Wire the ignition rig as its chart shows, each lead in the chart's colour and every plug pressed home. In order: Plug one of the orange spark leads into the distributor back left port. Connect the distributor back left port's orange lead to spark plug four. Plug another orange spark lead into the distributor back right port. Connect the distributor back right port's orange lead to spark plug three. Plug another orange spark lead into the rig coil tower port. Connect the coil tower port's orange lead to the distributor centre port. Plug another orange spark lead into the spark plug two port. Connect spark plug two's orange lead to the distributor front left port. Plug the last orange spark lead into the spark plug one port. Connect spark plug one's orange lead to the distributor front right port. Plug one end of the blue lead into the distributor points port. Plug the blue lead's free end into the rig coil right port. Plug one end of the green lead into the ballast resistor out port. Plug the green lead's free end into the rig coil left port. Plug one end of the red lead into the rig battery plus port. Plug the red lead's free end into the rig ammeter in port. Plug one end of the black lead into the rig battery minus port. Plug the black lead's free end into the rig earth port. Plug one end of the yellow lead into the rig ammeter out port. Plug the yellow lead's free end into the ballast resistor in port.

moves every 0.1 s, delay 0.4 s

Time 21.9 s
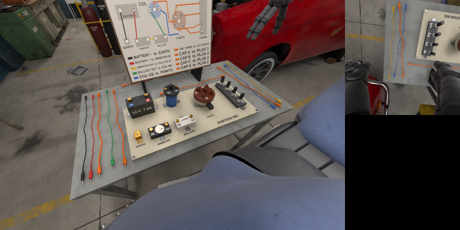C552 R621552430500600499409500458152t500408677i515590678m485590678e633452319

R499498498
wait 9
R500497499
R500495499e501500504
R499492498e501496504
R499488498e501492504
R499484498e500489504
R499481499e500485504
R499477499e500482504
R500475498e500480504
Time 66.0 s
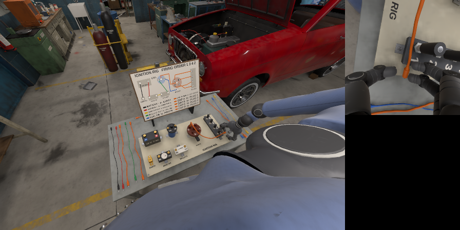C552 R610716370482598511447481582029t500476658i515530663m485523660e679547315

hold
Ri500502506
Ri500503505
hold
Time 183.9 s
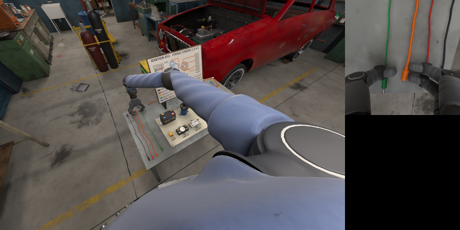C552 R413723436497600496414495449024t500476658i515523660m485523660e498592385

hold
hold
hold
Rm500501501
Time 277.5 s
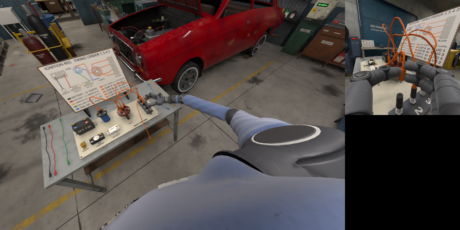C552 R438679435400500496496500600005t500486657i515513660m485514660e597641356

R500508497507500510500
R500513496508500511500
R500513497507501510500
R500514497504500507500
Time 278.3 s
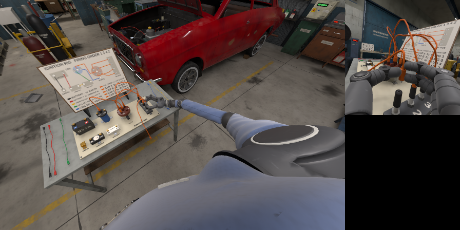C552 R438684434401485496497489599005t500486657i515513660m485514660e592647354

hold
hold
hold
hold
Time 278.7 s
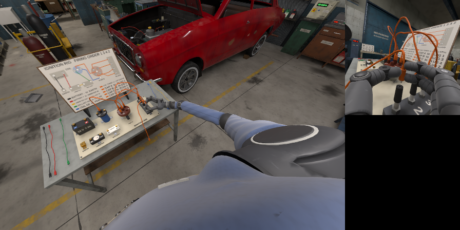C552 R438687434401484495497488599005t500486657i515513660m485515660e589648353

hold
hold
hold
R500499498
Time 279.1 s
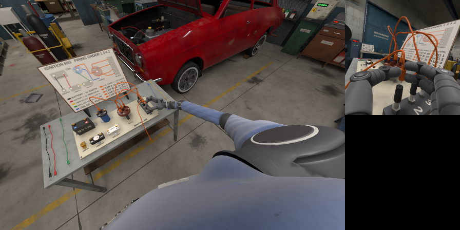C552 R438687434401484495497489599005t500486657i515513660m485515660e589648353

R502502498501500500500
R503505499501500501500
R500505499
R496503499
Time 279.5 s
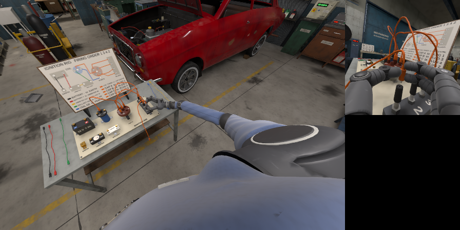C552 R438687434401484495497489599005t500486657i515513660m485515660e589648353

R495501499
R496501499
R497501498
R498501499
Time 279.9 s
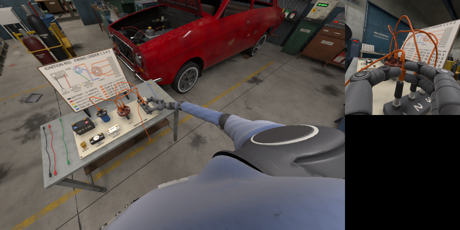C552 R439690434402483495497488599005t500486657i515513660m485515660e588649353

R499503499
R500504499t500515491i500487492m500486493
R500506499
R500507499
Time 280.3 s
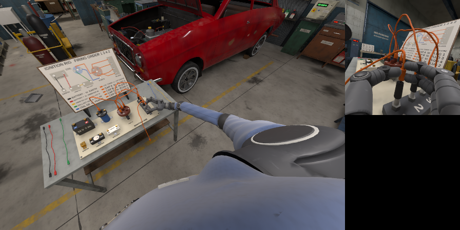C552 R437690434402483495497488599005t500486657i515513660m485514659e586649354

R499508498
R498508498
R500505499
R502505499
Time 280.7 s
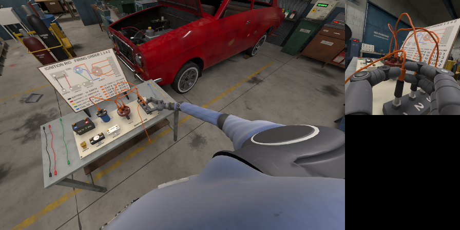C552 R437691435402483495497488599005t500486658i515513660m485514659e586649354

hold
R500505499
hold
hold
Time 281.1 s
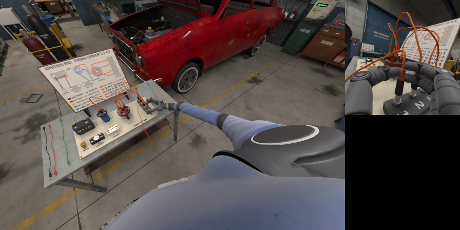C552 R437692435402483495497488599005t500486658i515513660m485514660e585650354

hold
hold
hold
hold
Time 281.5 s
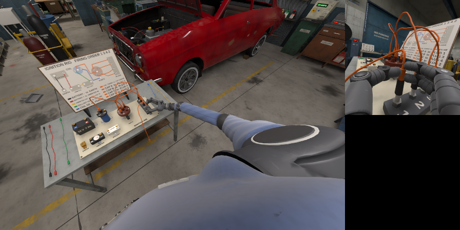C552 R437692435402483495497487599005t500486658i515513660m485514660e585650354

hold
hold
R500501498
R500498498
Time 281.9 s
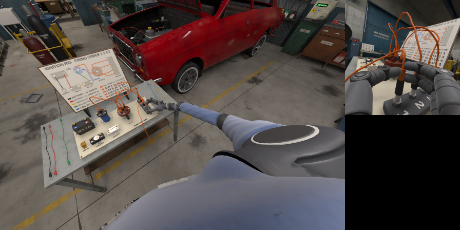C552 R437692435402483495497487599005t500486658i515513660m485514660e585650354

R500497498
hold
hold
hold
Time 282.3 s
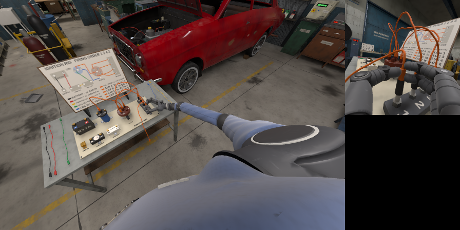C552 R438692435402483495497488599005t500486658i515513660m485514660e585650354

hold
hold
hold
hold
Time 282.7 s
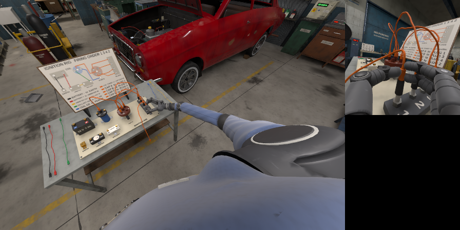C552 R438692434402483495497488599005t500486658i515513660m485514660e586650353

hold
hold
hold
hold
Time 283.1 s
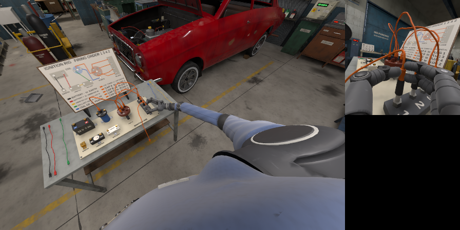C552 R438692434402483495497488599005t500486658i515513660m485514660e586650353

hold
hold
Rt500516491i500487493
Rt500512492i500490494m500489494
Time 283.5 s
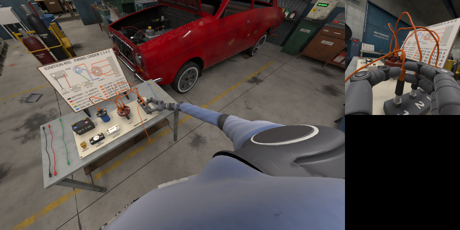C552 R438692434402483495497488599005t500486658i515513660m485514660e586650353

Rt500502498i500500498m500498498
Rt500492501i500508500m500507500
R500498498t500489501i500510500m500509500
Rt500489501i500510501m500509500
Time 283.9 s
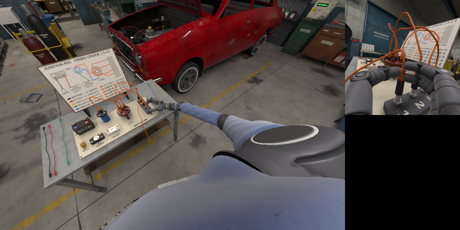C552 R438692434402483495497488599005t500486658i515513660m485514660e586650353

Rt500495500i500505500m500505500
Rt500499500m500501500
hold
hold
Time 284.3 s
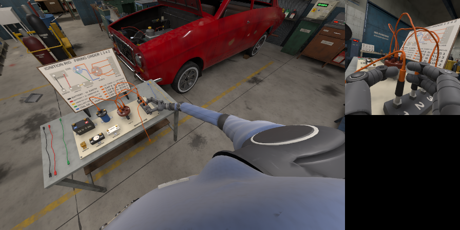C552 R438692434402483495497488599020t500478658i515520660m485521660e586650353

hold
hold
hold
hold
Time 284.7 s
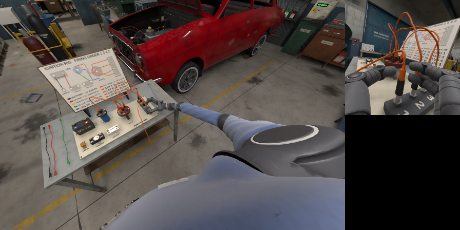C552 R438692434402483495497488599026t500475658i515523660m485523660e586650353

hold
R507495499
R518491499
R528491493500502495500
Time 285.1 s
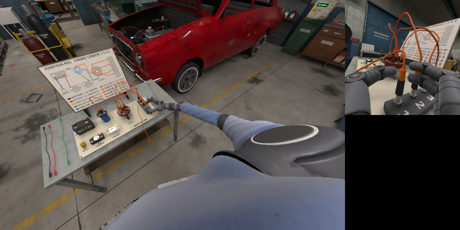C552 R438692434402483495497488599026t500475659i515523660m485523660e586650353

R531494483500504488500e553485489
R524501472500506482500
R512511465499509479500
R503520460498511479500
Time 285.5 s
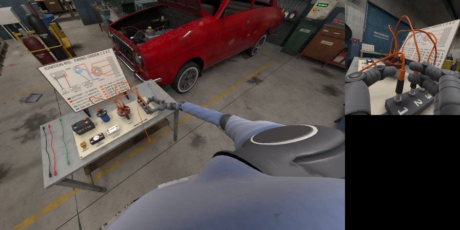C552 R443690433401484495497488599026t500475659i515523660m485523660e590649352

R501523459498513479500
R502524458497516481500e526502476
R504524457496518485500e521508472
R505526457496520488500e514516465
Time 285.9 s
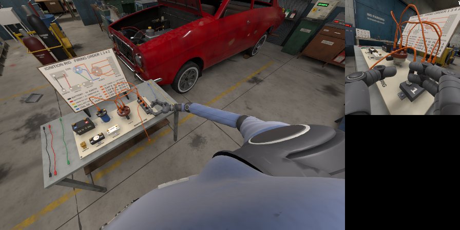C552 R450694422401509506505489599026t500475659i515523660m485523660e611643346

R505529457496522491500e506525458
R503532459496522494500
R501537461497522497500
R498540464499521500500
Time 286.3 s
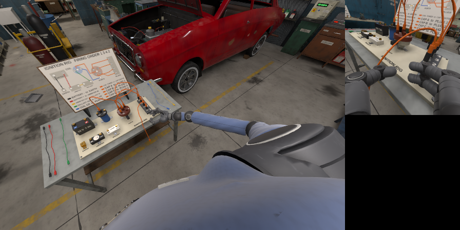C552 R452705406410534527525490596026t500475659i515524660m485523660e622644336

R497545464500520502500e473543437
R498547464502519505500e469540437
R499548464504517507500e466536437
R499548466506514509500e465532441
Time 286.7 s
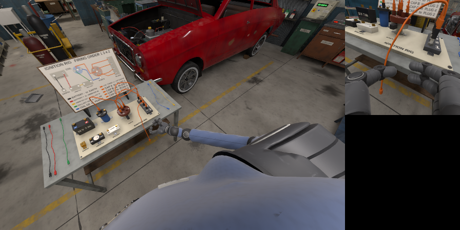C552 R453719391424542550552493585026t500475659i515524660m485523660e622656317

R498547467508511510500e463527446
R496541476508509509500e463522459
R494534486506507507500
R492525497504504505500
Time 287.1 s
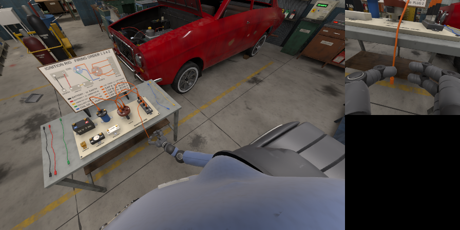C552 R453738378435535568571497570026t500475659i515524660m485523660e611673293

R491516503503502502500
R493508505
hold
hold
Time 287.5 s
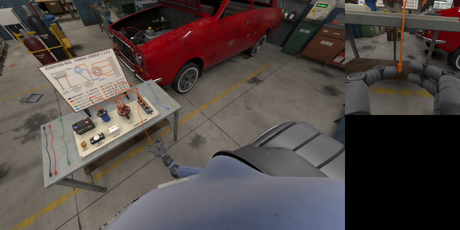C552 R452754371440522577579500562026t500475659i515524660m485523660e596682277

hold
hold
R492497506501500502500
R484496513502500503500
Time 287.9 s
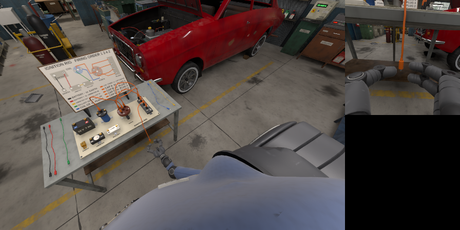C552 R450757372440519578579500561026t500475659i515524660m485523660e590684275

R482498516
R486500514501500501500e486502511
R491502510
R493501507
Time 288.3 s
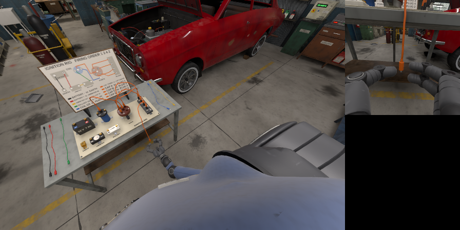C552 R448756374440518578579501561026t500475659i515524660m485523660e589684275

R496500503
hold
hold
R500499499
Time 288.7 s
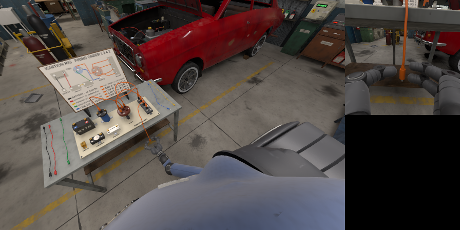C552 R443757379440516578579501561026t500475659i515524660m485523660e582686279

hold
hold
Rt500506500i500495500m500495500
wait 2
Rt500503500i500495500m500495500
Rt500502500i500495500
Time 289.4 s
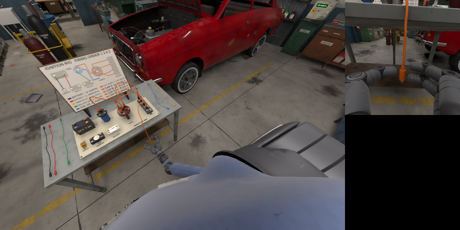C552 R442757380440516578579501561026t500475659i515524660m485523660e581686280

Rt500503500m500495500
Rt500503500i500495500m500495500
Rt500504500i500495500m500495500
Rt500499500i500495500m500500501
